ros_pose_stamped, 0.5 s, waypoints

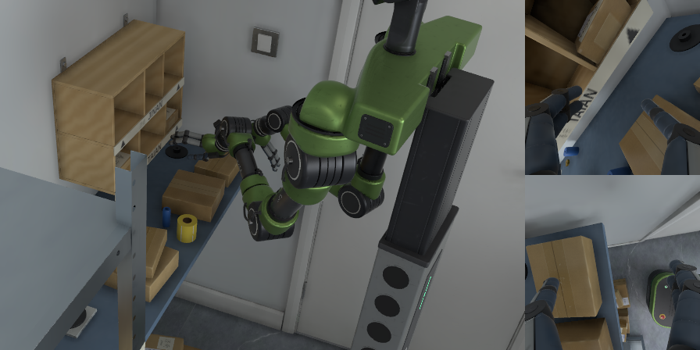R 518 -362 91, 15 -24 -96, -98 -14 -12, 126, tips 0 -84 140, 12 83 142, -12 83 142. L 659 -153 172, 90 14 -41, -27 -55 -79, 83, tips 0 50 145, 12 -50 147, -12 -50 147. Base. Camera -300 1294 1320, 35 -74 -57, -86 -49 11
right_pose: {position: {x: 0.5181, y: -0.3623, z: 0.0908}, orientation: {x: 0.741, y: -0.656, z: 0.137, w: 0.042}}
right_gripper: {position: 0.1261}
right_thumb: {thumb_x: 0.0000, thumb_y: -0.0836, thumb_z: 0.1404}
right_index: {index_x: 0.0115, index_y: 0.0829, index_z: 0.1417}
right_middle: {middle_x: -0.0115, middle_y: 0.0826, middle_z: 0.1420}
left_pose: {position: {x: 0.6587, y: -0.1527, z: 0.1723}, orientation: {x: -0.757, y: 0.362, z: -0.451, w: 0.305}}
left_gripper: {position: 0.0832}
left_thumb: {thumb_x: 0.0000, thumb_y: 0.0502, thumb_z: 0.1454}
left_index: {index_x: 0.0115, index_y: -0.0500, index_z: 0.1466}
left_middle: {middle_x: -0.0115, middle_y: -0.0501, middle_z: 0.1465}
base: {forward: 0.0000, left: 0.0000, turn_left: 0.000}

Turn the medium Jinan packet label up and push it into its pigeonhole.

right_pose: {position: {x: 0.6300, y: -0.3345, z: 0.0905}, orientation: {x: 0.739, y: -0.614, z: 0.211, w: 0.180}}
right_thumb: {thumb_x: 0.0000, thumb_y: -0.0838, thumb_z: 0.1403}
right_index: {index_x: 0.0115, index_y: 0.0831, index_z: 0.1415}
left_pose: {position: {x: 0.6291, y: -0.1055, z: 0.1822}, orientation: {x: -0.862, y: 0.260, z: -0.428, w: 0.077}}
left_gripper: {position: 0.0836}
left_thumb: {thumb_x: 0.0000, thumb_y: 0.0504, thumb_z: 0.1454}
left_index: {index_x: 0.0115, index_y: -0.0501, index_z: 0.1467}
left_middle: {middle_x: -0.0115, middle_y: -0.0503, middle_z: 0.1466}
base: {forward: 0.0001, left: 0.0000, turn_left: 0.000}
